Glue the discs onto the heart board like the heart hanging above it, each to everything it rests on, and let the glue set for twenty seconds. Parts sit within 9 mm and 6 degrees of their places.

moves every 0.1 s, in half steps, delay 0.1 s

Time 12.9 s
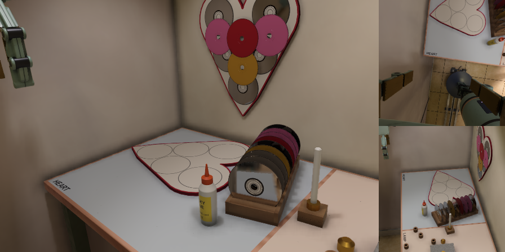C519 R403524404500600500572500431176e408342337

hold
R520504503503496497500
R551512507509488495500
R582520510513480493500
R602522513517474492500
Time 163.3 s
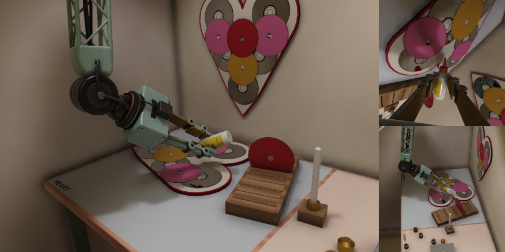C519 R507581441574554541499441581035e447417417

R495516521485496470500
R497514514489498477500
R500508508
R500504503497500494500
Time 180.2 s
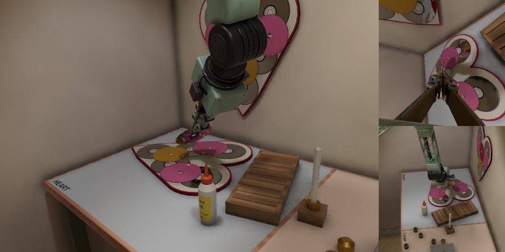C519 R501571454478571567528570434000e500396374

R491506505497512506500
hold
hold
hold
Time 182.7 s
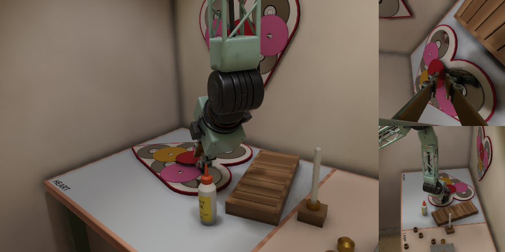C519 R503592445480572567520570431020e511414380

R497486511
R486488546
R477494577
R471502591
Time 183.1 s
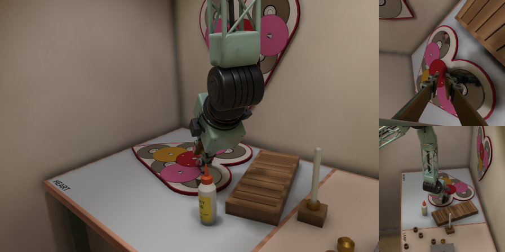C519 R502590447480572567520570431020e509412380

R474508580
R485510545
R497512511
R503510492
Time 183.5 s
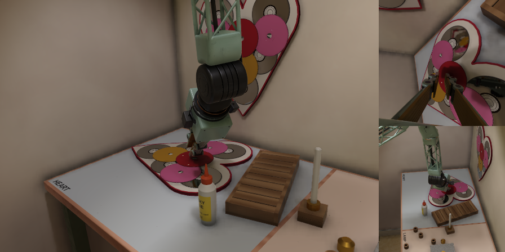C519 R497592462480572566521569431020e501414389

R503510492
R501508496
hold
hold
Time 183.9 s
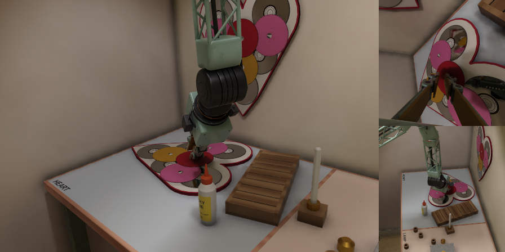C519 R498593461480572567521570431020e502416389

hold
R499488504
R499472504500500500540
R501448496500500500540
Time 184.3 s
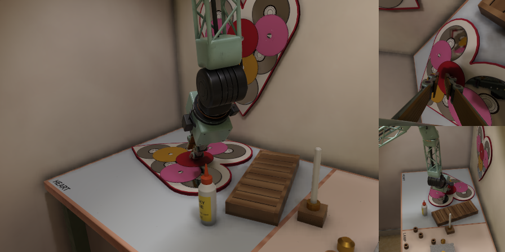C519 R498592462480572567520570431020e502416389

R505432482500500500540
R508410473500500500540
R511398468500500500536
R511394465
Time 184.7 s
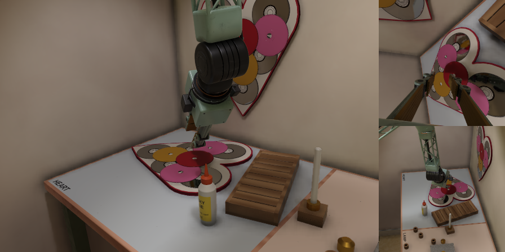C519 R499576458481572567520570431056e498403382

R509398466
R508414473
R506434480
R506464489
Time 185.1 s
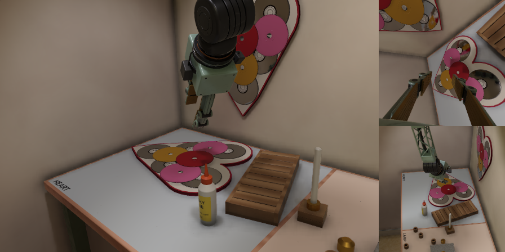C519 R500557451481572567520570431070e492385369

hold
hold
hold
hold
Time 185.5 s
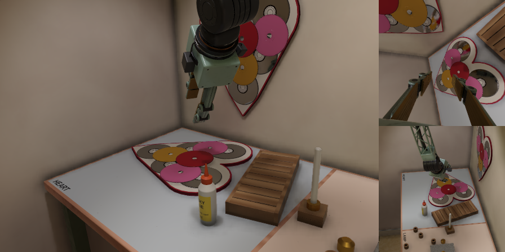C519 R501554450481572567520570431071e491382365

hold
hold
hold
hold
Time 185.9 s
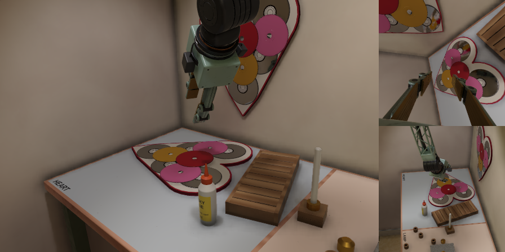C519 R501554450481572567520570431070e491382365

hold
hold
hold
hold
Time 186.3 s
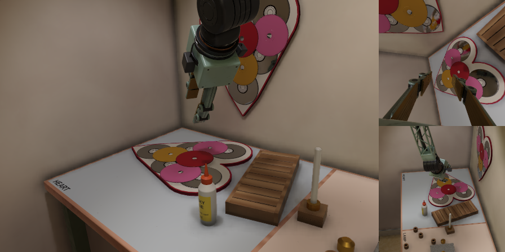C519 R501554450481572567520570431070e491382365

hold
hold
hold
hold
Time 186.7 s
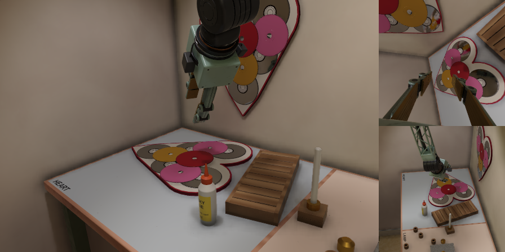C519 R501554450481572567520570431070e491382365

hold
hold
hold
hold
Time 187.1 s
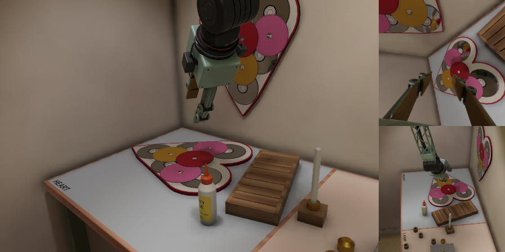C519 R501554450481572567520570431070e491382365

hold
hold
hold
hold
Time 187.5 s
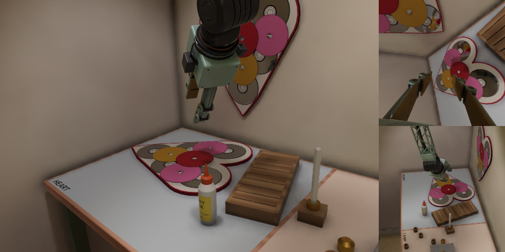C519 R501554450481572567520570431070e491382365

hold
hold
hold
hold
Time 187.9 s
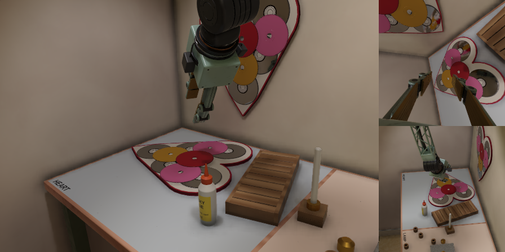C519 R501554450481572567520570431070e491382365

hold
hold
hold
hold
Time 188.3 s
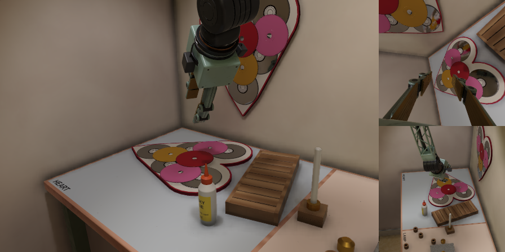C519 R501554450481572567520570431070e491382365

hold
hold
hold
hold
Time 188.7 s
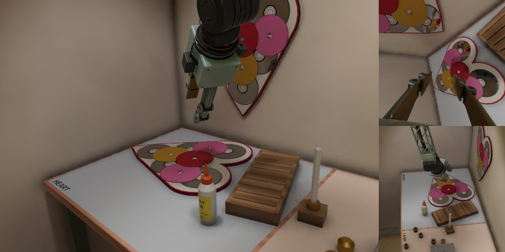C519 R501554450481572567520570431070e491382365

hold
hold
hold
hold
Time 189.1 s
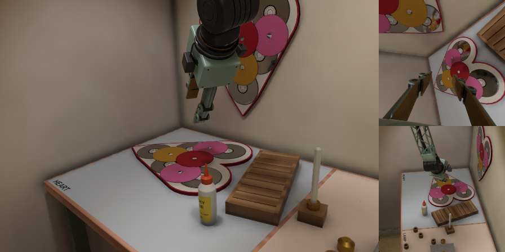C519 R501554450481572567520570431070e491382365

hold
hold
hold
hold
